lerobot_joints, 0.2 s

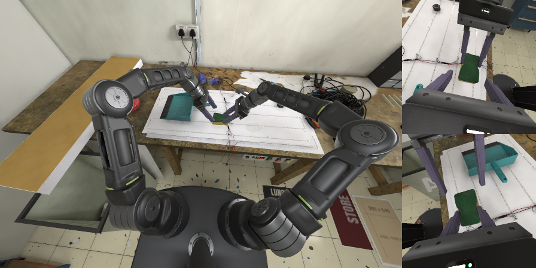R joints 39 44 54 95 -24 54 -67, 558 -79 932, 5 57 -82, 100 -8 0, 46. L joints 2 39 18 84 5 58 -86, 563 -9 962, -5 -57 -82, -100 9 0, 90. Torso joints 526. Camera 43 7 1522, 55 6 -83, 10 -99 0
{"right_j1.pos": 39.2, "right_j2.pos": 43.7, "right_j3.pos": 54.5, "right_j4.pos": 94.6, "right_j5.pos": -24.5, "right_j6.pos": 54.3, "right_j7.pos": -66.8, "right_grip.pos": 42, "left_j1.pos": 2.4, "left_j2.pos": 38.7, "left_j3.pos": 17.7, "left_j4.pos": 84.0, "left_j5.pos": 4.9, "left_j6.pos": 58.4, "left_j7.pos": -85.5, "left_grip.pos": 82, "t1.pos": 526.1}

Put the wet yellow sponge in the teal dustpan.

{"right_j1.pos": 39.2, "right_j2.pos": 43.7, "right_j3.pos": 54.5, "right_j4.pos": 94.6, "right_j5.pos": -24.4, "right_j6.pos": 54.3, "right_j7.pos": -66.8, "right_grip.pos": 41, "left_j1.pos": 1.7, "left_j2.pos": 40.9, "left_j3.pos": 17.6, "left_j4.pos": 85.2, "left_j5.pos": 4.5, "left_j6.pos": 54.8, "left_j7.pos": -85.4, "left_grip.pos": 82, "t1.pos": 526.1}
